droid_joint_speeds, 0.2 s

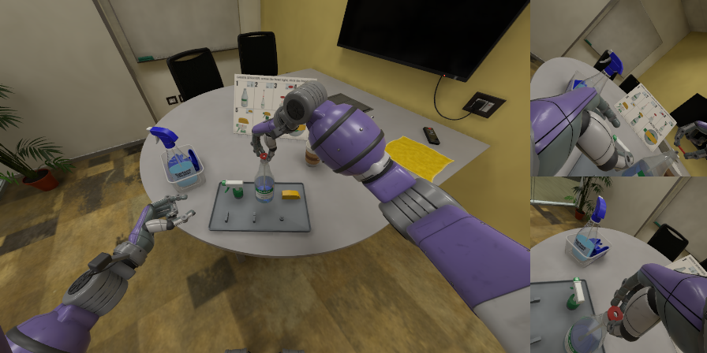R joints 78 19 -47 90 50 -78 6, 572 2 229, 0 0 -100, 72 70 0, 20, tips 15 29 124, 24 64 125, 6 63 126, -10 42 57. L joints -11 39 2 122 -31 1 149, 414 213 185, 56 -82 -14, -83 -56 0, 28, tips 15 -17 124, 15 -76 125, 6 -44 74, -10 -40 66. Torso joints 456. Base. Head 0 48. Camera 154 0 590, 67 0 -74, 0 -100 0

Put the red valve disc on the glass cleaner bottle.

[-0.04, 0.01, -0.03, 0.01, -0.06, 0.04, -0.01, 0.95, 0.000, 0.000, 0.000, 0.000, 0.000, 0.000, 0.000, 0.000, 0.000, 0.000, 0.000, 0.000, 0.00, 0.00, 0.00, 0.00, 0.00, 0.00, 0.00, 0.71, 0.000, 0.000, 0.000, 0.000, 0.000, 0.000, 0.000, 0.000, 0.000, 0.000, 0.000, 0.000, 0.000, 0.000, 0.000, 0.00, 0.00, 0.00]
